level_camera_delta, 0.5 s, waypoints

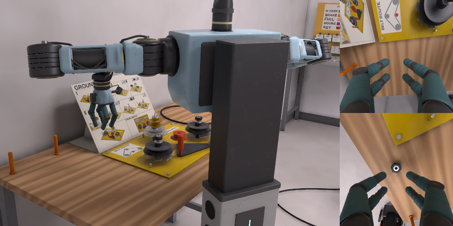R 358 526 1581, -1 100 0, -52 0 86, 40, tips 18 -28 131, 19 28 131, -19 28 131, -19 -28 131. L -236 441 1251, 0 100 0, 74 0 -67, 28, tips 19 22 131, 19 -22 131, -19 -22 131, -19 21 131. Base. Camera 608, 1 30 95, 100 -2 0

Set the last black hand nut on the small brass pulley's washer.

R497553505500461499501t500500500i500500500m500500500r500500500 L500500500500500500501t500500500i500500501m500500501r500500500 B500500500
